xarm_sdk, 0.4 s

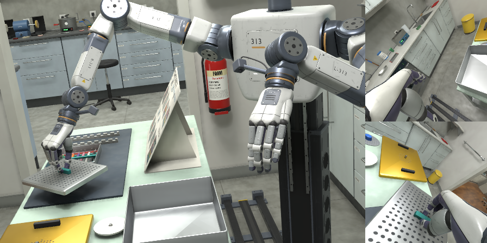R 522 -546 91, 0 0 -100, 99 -10 0, 0, tips 15 35 124, 16 57 125, 6 44 67, -10 41 59, -21 38 54. L 614 165 248, 0 0 -100, -100 0 0, 96, tips 15 12 123, 21 -106 124, 4 -106 125, -13 -107 122, -28 -104 102. Base. Camera 1487 538 631, -80 -52 -30, -51 85 -11
right.set_servo_cartesian([522.1, -546.1, 91.2, 179.7, -0.1, 84.2])
right.set_gripper_position(1)
right.move_thumb(14.8, 35.5, 124.0)
right.move_index(16.0, 57.2, 124.9)
right.move_middle(6.4, 44.1, 66.6)
right.move_ring(-9.8, 40.9, 59.1)
right.move_little(-20.6, 38.3, 54.0)
left.set_servo_cartesian([614.4, 165.5, 247.8, 180.0, -0.1, -90.0])
left.set_gripper_position(850)
left.move_thumb(15.1, 12.0, 123.1)
left.move_index(21.1, -105.7, 124.2)
left.move_middle(4.0, -106.2, 125.3)
left.move_ring(-12.5, -106.9, 121.5)
left.move_little(-28.1, -104.4, 102.2)
base.move(0.0, 0.0, 0.0)

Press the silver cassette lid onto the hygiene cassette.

right.set_servo_cartesian([454.5, -600.8, 90.5, 180.1, 0.0, 67.1])
right.set_gripper_position(0)
right.move_thumb(16.0, 48.1, 120.2)
right.move_index(18.0, 44.5, 120.2)
right.move_middle(6.3, 44.0, 66.9)
right.move_ring(-10.2, 40.5, 58.9)
right.move_little(-20.0, 38.2, 54.0)
left.set_servo_cartesian([614.3, 164.8, 248.0, 180.0, 0.0, -90.0])
